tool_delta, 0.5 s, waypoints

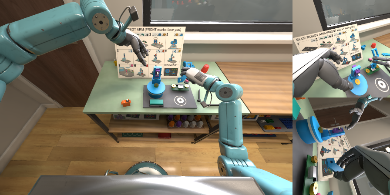R 215 362 416, -4 65 76, -73 -53 42, 20, tips 15 26 124, 24 61 126, 7 62 125. L -8 247 402, 53 83 -16, -5 -16 -99, 74, tips 15 -3 124, 24 -91 126, 7 -92 125. Base. Camera 1274, 0 80 59, 100 0 0

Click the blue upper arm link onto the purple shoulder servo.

R579579422454450498485t502520494i498489497m499491496 L489496531513542507501t500500500i500500500m500500500 B500500500
